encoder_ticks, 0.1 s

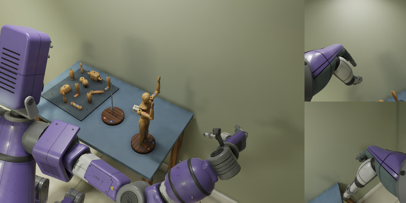R joints 131 111 -48 62 108 -80 29, 311 -695 359, 67 47 -57, 57 -82 0, 96, tips 15 -12 123, 21 106 124, 4 106 125, -13 107 122. L joints 109 85 -64 129 16 -10 89, 549 175 292, 60 -60 -53, -55 16 -82, 21, tips 15 -22 124, 15 -72 125, 6 -44 74, -10 -40 66. Torso joints 230. Base. Camera -340 -616 1094, 68 19 -71, 33 -94 6
3538,3308,1501,2756,3276,1135,2382,96,15,-12,123,21,106,124,4,106,125,-13,107,122,3290,3010,1318,3521,2236,1937,3065,21,15,-22,124,15,-72,125,6,-44,74,-10,-40,66,230,0,0,2048

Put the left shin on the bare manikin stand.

3539,3308,1500,2756,3276,1135,2382,96,15,-12,123,21,106,124,4,106,125,-13,107,122,3391,3001,1216,3520,2355,1902,3135,21,15,-21,125,15,-71,125,6,-44,74,-10,-40,66,230,0,0,2048
